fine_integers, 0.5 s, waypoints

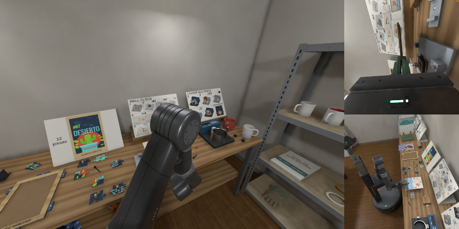R 282 -446 95, 91 -42 -3, -3 1 -100, 2. Base. Camera -110 -72 633, 59 -68 -44, -76 -65 0
28211,-44647,9546,-9915,15482,-15002,250,0,0,0

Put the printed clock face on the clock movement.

28290,-38141,7048,-9745,15255,-15166,5,3,-1,0
